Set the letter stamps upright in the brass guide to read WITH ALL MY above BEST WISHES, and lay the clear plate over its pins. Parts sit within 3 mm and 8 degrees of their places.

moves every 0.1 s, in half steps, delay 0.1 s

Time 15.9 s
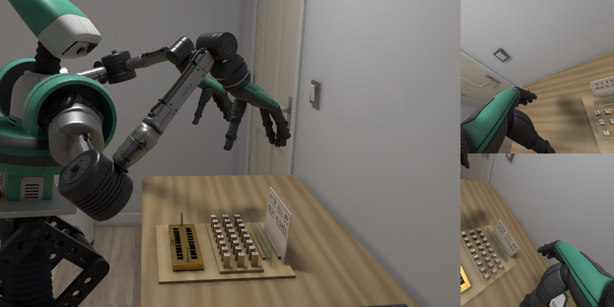C515 R513560501500600500583500555096t515488623i521606624m504606625r487607622l472604602e444569449 L489570605500600500416500446096t515512623i521394624m504394625r487393622l472396602e411540654

hold
B498499496
B493497484
B485495469
B478493456
B473491445
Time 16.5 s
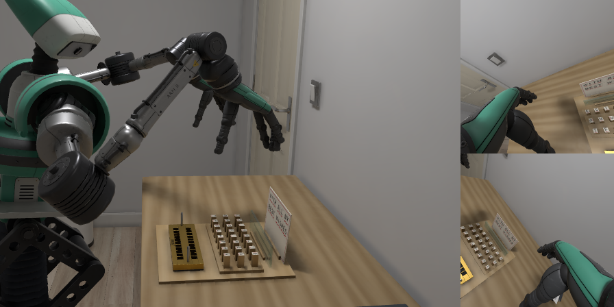C515 R504560485499600499588501548096t515488623i521606624m504606625r487607622l472604602e431569439 L490570591500600499412499453096t515512623i521394624m504394625r487393622l472396602e415540646

B469489436
B466489430
B466489429
B467490432
B470490438
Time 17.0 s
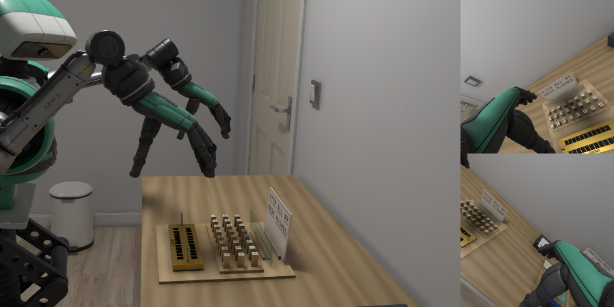C515 R469560440500600500597500524096t515488623i521606624m504606625r487607622l472604602e387569415 L482570546500600500403500477096t515512623i521394624m504394625r487393622l472396602e424540619

B474491447
B480493459
B487496473
hold
hold
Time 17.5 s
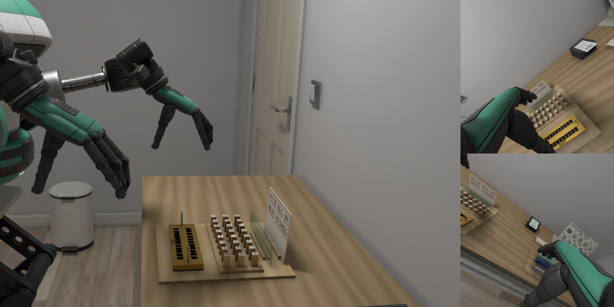C515 R446560422500600500599500511096t515488623i521606624m504606625r487607622l472604602e362569407 L473569525500600500400500490096t515512623i521394624m504394625r487393622l472396602e426540604

hold
hold
hold
hold
hold
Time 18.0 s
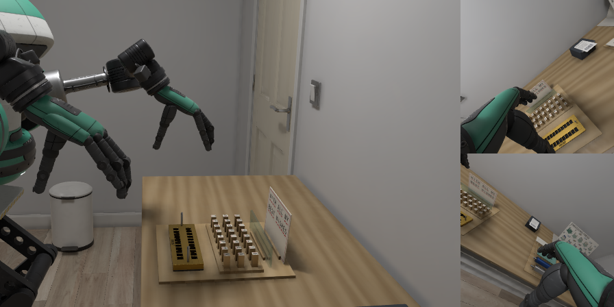C515 R447560422500600500599500511096t515488623i521606624m504606625r487607622l472604602e362569407 L473570525500600500400500490096t515512623i521394624m504394625r487393622l472396602e426540605

hold
hold
Li499500500m500507500r500502500
Li497500500m500533494r500520501l501508504
Li495500500m501555473r501552487l503537506
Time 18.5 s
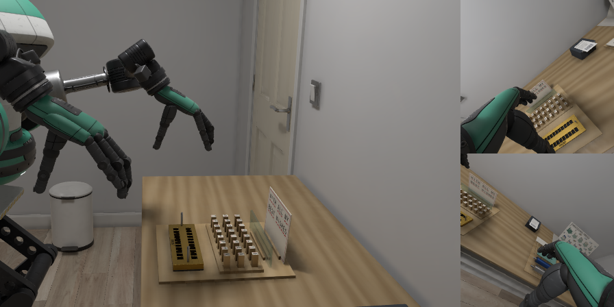C515 R447560422500600500599500511096t515488623i521606624m504606625r487607622l472604602e362569407 L473570525500600500400500490096t515512623i520394624m504406625r488399622l472397603e426540605

Li495500500m502550457r502562457l507561486
Lm502527461r502541447l506553460
Ll504526456
Lm500502493r501501488l500503475
Lm500500495r500500498l500500492
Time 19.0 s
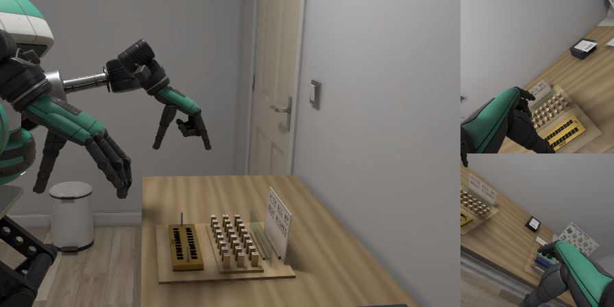C515 R447560422500600500599500511096t515488623i521606624m504606625r487607622l472604602e362569407 L473570525500600500400500490072t515512623i515395624m506457578r490460569l478462565e426540605

Lr500500498l501500498
Ll501500498
Lr500500498
Lr500500498l500500498
Ll500500498
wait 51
L507508502t500496501i500510502
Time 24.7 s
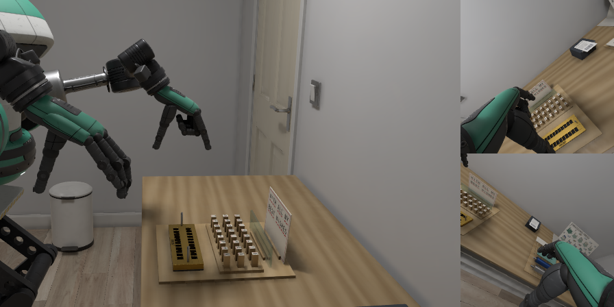C515 R447560422500600500599500511096t515488623i521606624m504606625r487607622l472604602e362569407 L473570525500600500400500490072t515512623i515395624m506456575r490460566l479461560e426540605

L515520505t500490502i500516502
L529540509500498500500t500489501i500516501
L543556513t500487500i500511500
L552568516500498500500t500490500i500511500
L557576518500496500500t500489500i500512500
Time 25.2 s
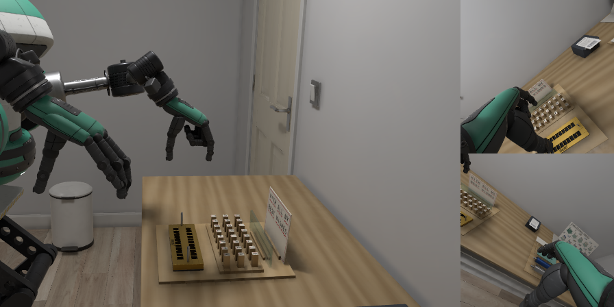C515 R447560422500600500599500511096t515488623i521606624m504606625r487607622l472604602e362569407 L481580528500600500401500489047t515498625i515414626m506456575r490460566l479461560e427546605

L559578517t500488500i500511500e504534499
L558578515499498498500t500490500i500512500e504530492
L559578517499496498500t500490500i500512500e504534488
L559578517499496498500t500491500i500506500e505536483
L555578517t500490500i500505500e504536482
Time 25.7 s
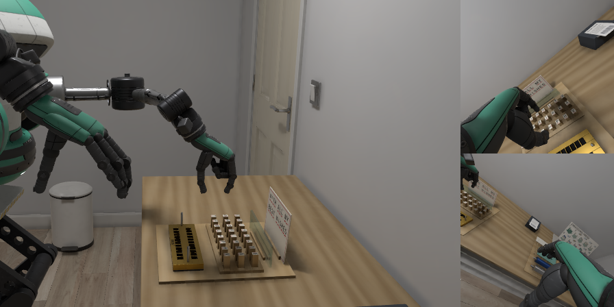C515 R447560422500600500599500511096t515488623i521606624m504606625r487607622l472604602e362569407 L497601532499600500401499486022t515482625i515433626m506456574r490460566l479461560e428556603

L551574514499498498500i500502500
L540568511t500493498i501511497m500500499r500499499l500499499
L526560508501498497500t500498500i500501500m500501500r500499500l500500499
R498498501 L512546504t500497499i500502499m500501500
L504534501t501487497i502510497m500500498r500500499l500500498
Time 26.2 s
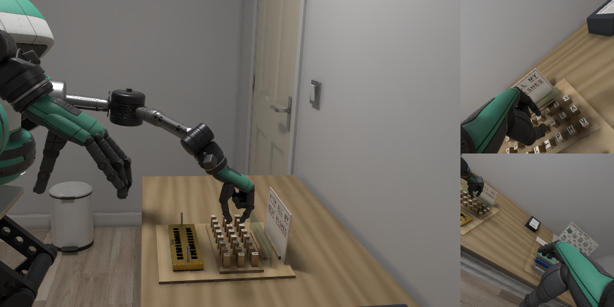C515 R447560422500600500599500511096t515488623i521606624m504606625r487607622l472604602e362569407 L508620535499600500401499484009t515472624i516439625m506457574r490460566l478461559e428564597

L500518500t500499500i500498500m500499500r500500501l501500500
L500508500t500498500i500501500r500501500
Lt499505502i498492502m500500501r500500501
hold
hold
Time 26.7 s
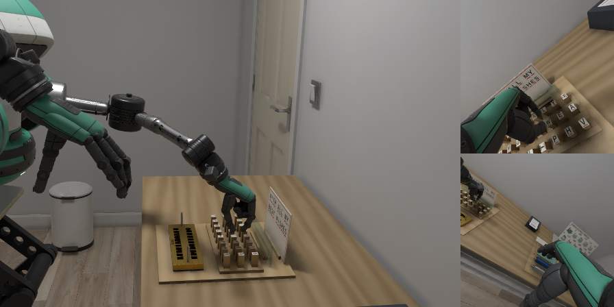C515 R447560423500600500599500511096t515488623i521606624m504606625r487607622l472604602e362569407 L508624536500600500401500484006t515469624i516439625m506456574r490460566l479461559e428565597

L498498501t500501500
hold
L500500500
L497508497498500501500
L493518492
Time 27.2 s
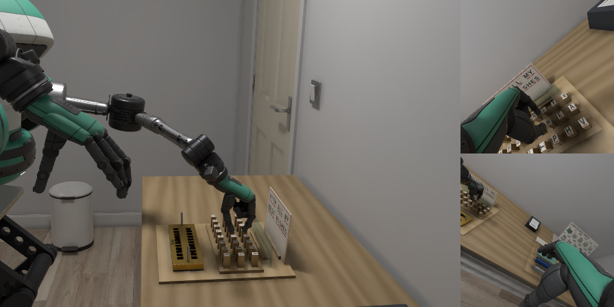C515 R447560423500600500599500511096t515488623i521606624m504606625r487607622l472604602e362569407 L508624535500600500401500484008t515470624i515437625m506456574r490460566l479461559e428566597

L494526494497498499500
L494528496
L497526499e499506496
L499522498
L500514500
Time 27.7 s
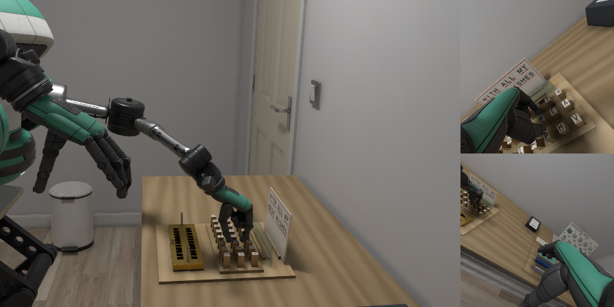C515 R447560423500600500599500511096t515488623i521606624m504606625r487607622l472604602e362569407 L507631534500600499401500483008t515470624i515437625m506456574r490460566l479461559e428568596

L500508500
L500502500
hold
hold
hold
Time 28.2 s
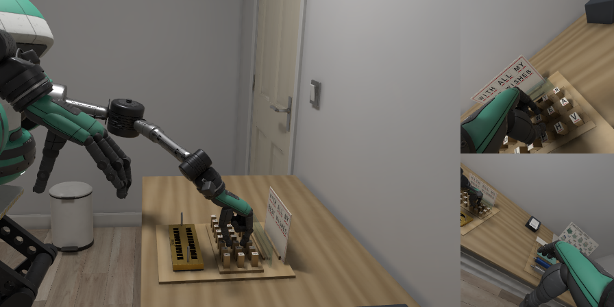C515 R447560423500600500599500511096t515488623i521606624m504606625r487607622l472604602e362569407 L507632534500600499401500483008t515470624i515437625m506456574r490460566l479461559e427569596

hold
hold
L498498501
hold
L500498500
hold
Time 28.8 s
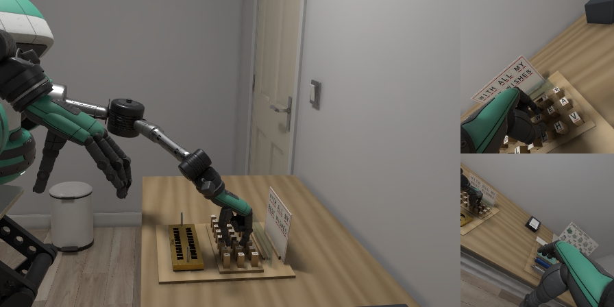C515 R447560423500600500599500511096t515488623i521606624m504606625r487607622l472604602e362569407 L507632534500600499401500483008t515470624i515437625m506456574r490460566l479461559e427569596

hold
Lt500497500i500502500
L502500499t500495500i500504500
hold
Lt500496499i500503499r500500499
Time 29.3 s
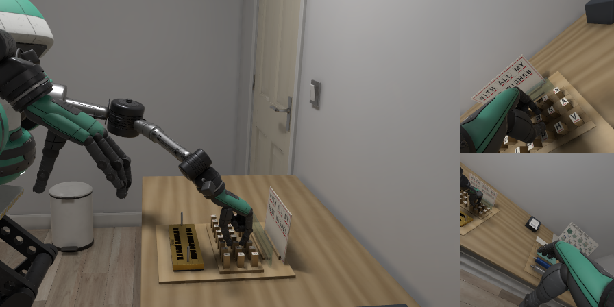C515 R447560423500600500599500511096t515488623i521606624m504606625r487607622l472604602e362569407 L507632534500600499401500483004t515467624i515439625m506456574r490460566l479461559e427569596

Lt501493498i501507498m500500497r500500497l500500498
L500498500t501490497i502510497l500500497
L501490502m500500497r500500497
L499476503t501490497i502510497m500500497r500500497l501499497
L495458504t501489497m500500497r500500497
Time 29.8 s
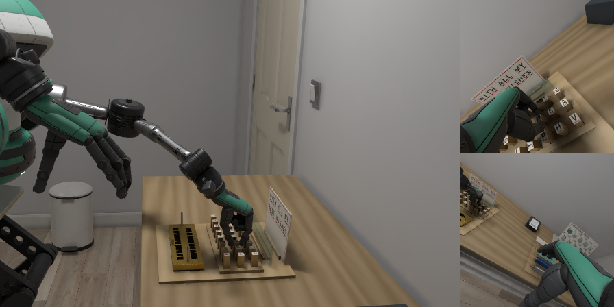C515 R447560422500600500599500511096t515488623i521606624m504606625r487607622l472604602e362569407 L507631534500600499401500483002t515466624i516441625m506456571r490460563l479461557e428568597

L488446508m500500497r500500497l501499498
L471450527m500500497r500500497l500500498
L452462544e490476574
L437480561m500500497r500499497l500500498e480482588
L425496569e469494594
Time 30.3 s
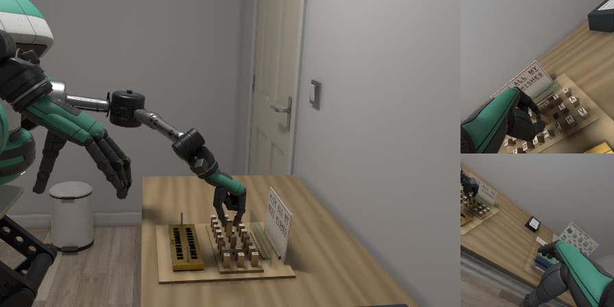C515 R447560422499600500599501511096t515488623i521606624m504606625r487607622l472604602e362569407 L499619541501600499401501483001t515465624i517441625m506456566r490460559l479460553e425563612

L422508572502500499500m500500497l500499499e464496589
L423518572503498501500
L430522565m500499498r499499499l500499499
L437526556501500502500
L458522538
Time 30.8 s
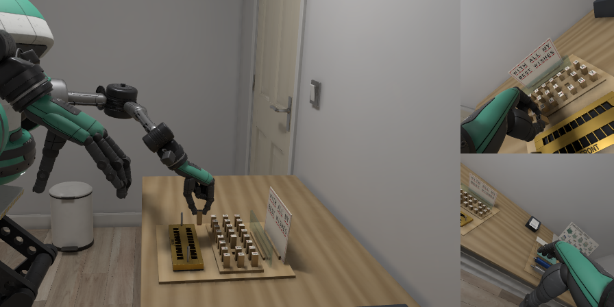C515 R447560423500600500599500511096t515488623i521606624m504606625r487607622l472604602e362569407 L480622559502600499402502482002t515465624i517441625m507455563r490459556l478459551e414563634

L477518519t502490497r500498499l500499500
L492512507
hold
L500502500
hold
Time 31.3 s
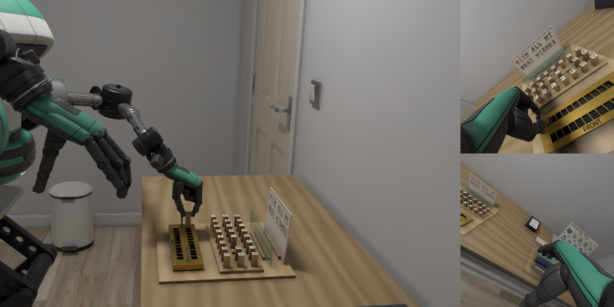C515 R447560422500600500599500511096t515488623i521606624m504606625r487607622l472604602e362569407 L475626563501600500402501483002t516465624i517441625m507455562r490457556l478458551e412565636

L500500500
hold
hold
L501504502500496500500
L503508501500494500500
L503510501
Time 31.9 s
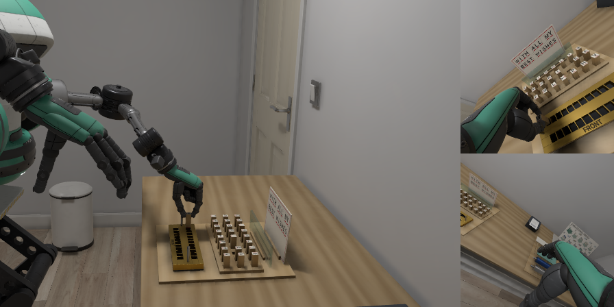C515 R447560423500600500599500511096t515488623i521606624m504606625r487607622l472604602e362569407 L475627564501600500402501480002t516465624i517441625m507455562r490457556l478458551e412565636

L500508500
L498508501
L500508500
L501506502
L500504500
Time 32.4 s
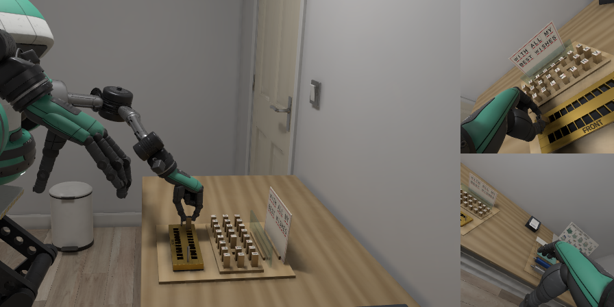C515 R447560423500600500599500511096t515488623i521606624m504606625r487607622l472604602e362569407 L476629564501600500402501480002t516465624i517441625m507455562r490457556l478458551e412566635

hold
hold
hold
L500504500t501495498i500505498
L500510500t499500500i500501500
Lt500501500i500499500
